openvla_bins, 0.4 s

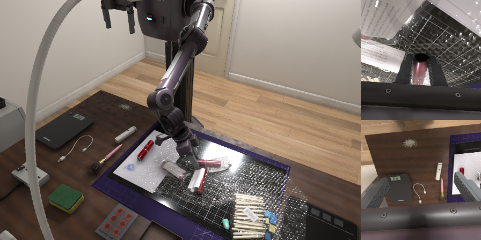R -238 -365 914, -1 77 64, 87 32 -38, 110. L 60 160 890, 42 79 44, 9 -52 85, 25. Camera 716, 1 -77 -63

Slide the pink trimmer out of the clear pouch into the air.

128 128 128 128 128 128 255 118 127 129 127 130 129 0
